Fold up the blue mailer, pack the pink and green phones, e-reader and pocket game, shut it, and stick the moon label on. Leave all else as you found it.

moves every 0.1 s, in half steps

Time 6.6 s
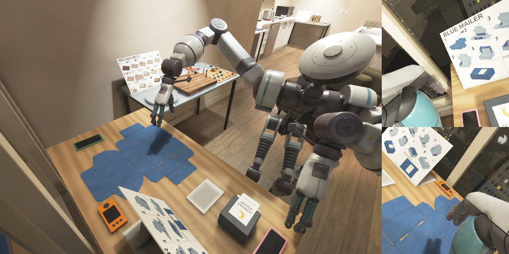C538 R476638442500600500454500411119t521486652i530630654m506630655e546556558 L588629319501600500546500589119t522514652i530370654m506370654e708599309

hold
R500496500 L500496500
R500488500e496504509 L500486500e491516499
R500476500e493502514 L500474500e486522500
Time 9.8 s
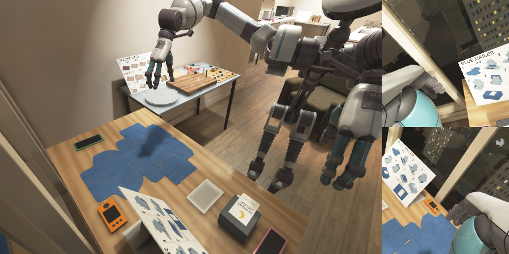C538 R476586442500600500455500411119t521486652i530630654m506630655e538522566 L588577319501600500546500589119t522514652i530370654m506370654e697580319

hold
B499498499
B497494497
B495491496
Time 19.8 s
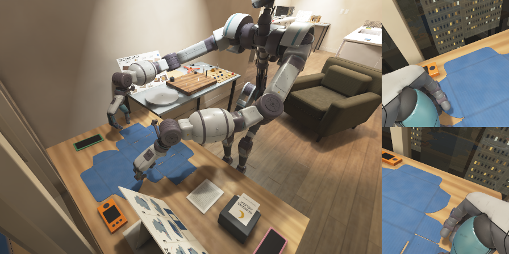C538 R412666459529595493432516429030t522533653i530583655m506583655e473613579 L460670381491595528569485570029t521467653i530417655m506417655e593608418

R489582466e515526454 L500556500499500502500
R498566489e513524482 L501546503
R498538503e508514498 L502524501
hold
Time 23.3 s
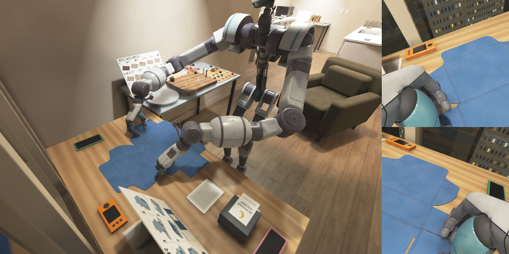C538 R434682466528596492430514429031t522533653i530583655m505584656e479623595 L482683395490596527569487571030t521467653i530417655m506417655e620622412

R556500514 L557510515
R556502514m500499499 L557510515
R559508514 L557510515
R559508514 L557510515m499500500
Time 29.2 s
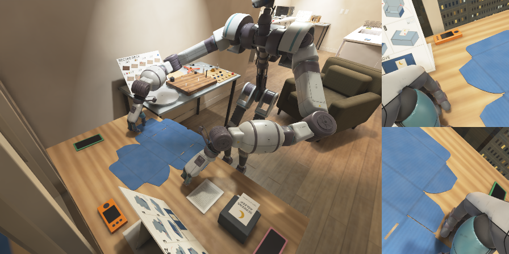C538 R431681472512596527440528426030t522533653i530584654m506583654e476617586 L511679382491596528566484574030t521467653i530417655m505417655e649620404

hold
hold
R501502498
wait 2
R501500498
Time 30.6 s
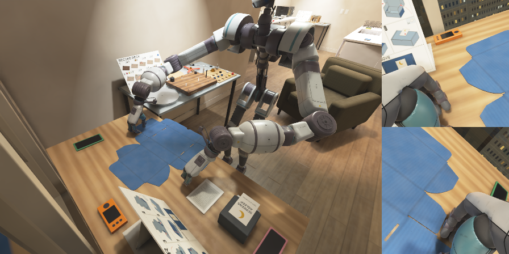C538 R431683472512596525439527425030t522533653i529582654m506583654e476618586 L511679382491596528566484574030t521467653i530417655m505417655e649620404

R502510501
R502508501i501502501
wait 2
Ri500503502
Ri500504502
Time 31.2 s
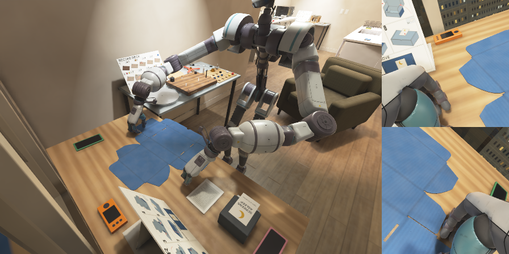C538 R431683472512596525439527425029t522533653i530581654m506583654e476619586 L511679382491595528566484574030t521467653i530417655m505417655e649620404

hold
R509508501504500498500i501505501
R518508503
R528510498504500498500i501505501
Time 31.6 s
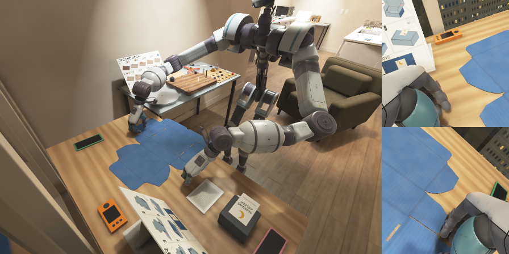C538 R432683472512596525439527426030t522533653i530582655m506583654e476619586 L511679382491596528565484574030t521467653i530417655m505417655e649620404

R536510491
R539510483i501504500
R538510477
R539510476
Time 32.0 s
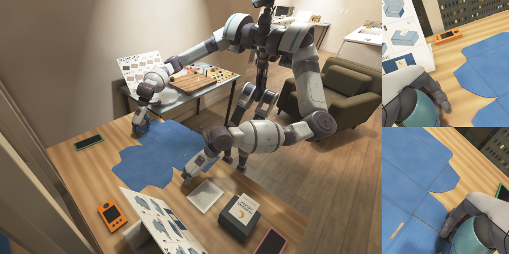C538 R439683469512596526439528426030t522533653i530582654m506583654e477620585 L511679382491596528566484574030t521467653i530417655m505417655e649620404

R538508477i500505501
R536508479
R536508476
R539508476
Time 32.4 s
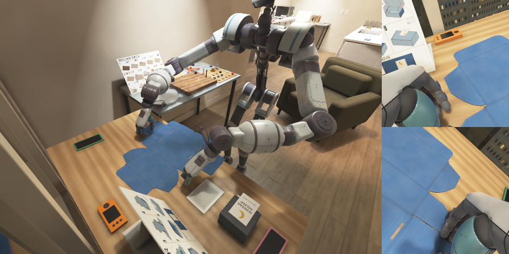C538 R446683464512596526439528426030t522533653i529583654m506583654e478622581 L511679382491596528566484574030t521467653i530417655m505417655e649620404

R538510477
R538510477i501505502
R538510477
R538510477i501506502
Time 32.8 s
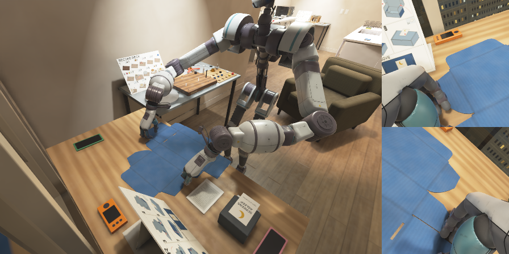C538 R453683459512596526439528426030t522533653i529582655m506583654e479624578 L511679382491596528566484574030t521467653i530417655m505417655e649620404

R538510477
R531510480
hold
R507510497i502507501
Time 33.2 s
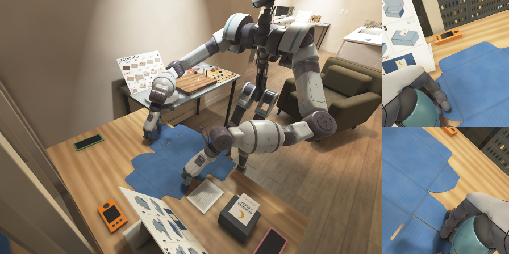C538 R458683455512596526439528426030t522533653i529582655m506583654e481625575 L512679382491596528565484574030t521467653i530417655m505417655e649620404

hold
hold
Ri501507501
L506506502502498501500
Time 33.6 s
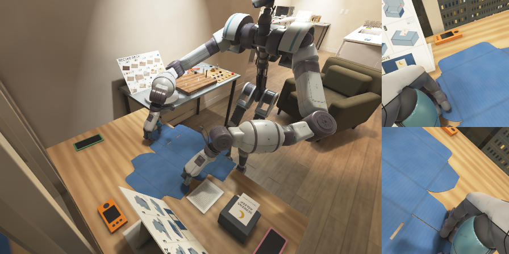C538 R458683456512596526439528426030t522533653i530583654m506583654e481625575 L511679382491595528565484574030t521467653i530417655m505417655e649620404

L516510509504494505500
L524516512504492508500
L522518510503492507500
L514516505501494506500
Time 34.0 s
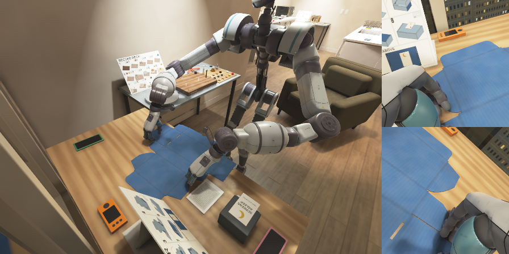C538 R458683456512596526439528426030t522533653i530583654m506583654e481625575 L516682384485594530562486577030t521467653i530417655m505417655e655623405

Ri500507502 L503520502
L500518500
L499516502501500498500
hold
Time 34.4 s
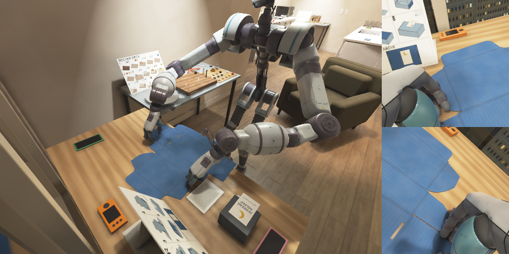C538 R458683455513596526439528426030t522533653i530583655m506583654e481625575 L516683384483594529562487578029t521467653i530417655m506418654e656624406

L501510503m500498501
hold
hold
Lm500498501
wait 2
R504510505 L502510504m500498502
R512508511502500501500 L506510509m500497502
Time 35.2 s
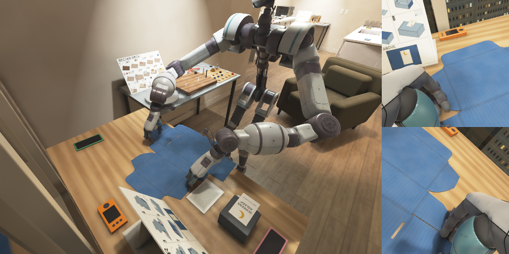C538 R459683456512596526439528426031t522533653i530584655m506583654e481625575 L516683384484594529562487578030t521467653i530417655m506417654e656624406

R518508520502502501500i501506501 L510510514504502498500
R523508526503504499500i501503500 L512510518504504498500
R525508527502504497500i501499500 L512510518504504498500
R523506526504504498500i500497500 L512508518501506498500
